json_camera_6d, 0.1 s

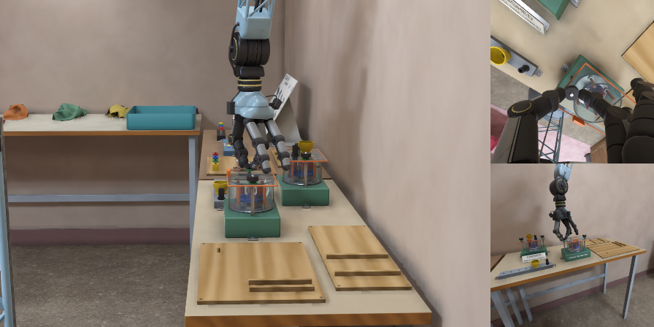R 10 -8 1741, 0 98 19, 59 15 -79, 21, tips 0 -24 175, 30 108 169, 0 20 178, -30 108 169. Camera 484, 0 -98 -20
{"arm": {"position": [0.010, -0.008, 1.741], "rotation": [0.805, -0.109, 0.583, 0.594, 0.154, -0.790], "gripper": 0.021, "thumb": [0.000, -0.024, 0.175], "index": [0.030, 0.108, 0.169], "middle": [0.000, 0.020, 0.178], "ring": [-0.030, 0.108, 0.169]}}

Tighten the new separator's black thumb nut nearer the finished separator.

{"arm": {"position": [0.009, -0.008, 1.741], "rotation": [0.946, -0.055, 0.320, 0.324, 0.181, -0.929], "gripper": 0.004, "thumb": [0.000, -0.001, 0.166], "index": [0.030, 0.100, 0.174], "middle": [0.000, -0.015, 0.161], "ring": [-0.030, 0.100, 0.174]}}
